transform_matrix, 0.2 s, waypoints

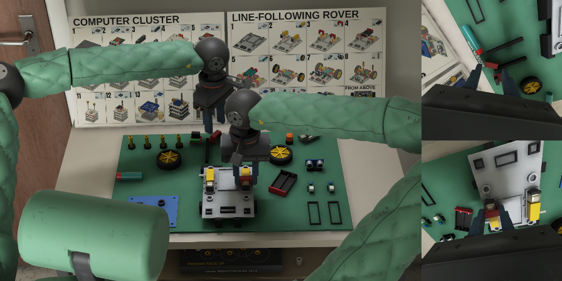R 650 -126 59, 0 0 -100, -19 98 0, 30. L 836 -11 68, -1 0 -100, -91 41 0, 43. Camera -555 -355 1190, 75 19 -64, 21 -98 -4
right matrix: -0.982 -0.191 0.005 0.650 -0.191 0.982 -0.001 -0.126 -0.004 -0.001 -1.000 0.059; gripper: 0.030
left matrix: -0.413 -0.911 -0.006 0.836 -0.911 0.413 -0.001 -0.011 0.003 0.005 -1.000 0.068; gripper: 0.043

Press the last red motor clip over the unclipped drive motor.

right matrix: -0.981 -0.191 0.005 0.650 -0.191 0.982 -0.003 -0.126 -0.004 -0.003 -1.000 0.044; gripper: 0.000
left matrix: -0.413 -0.911 -0.006 0.837 -0.911 0.413 -0.002 -0.011 0.004 0.004 -1.000 0.067
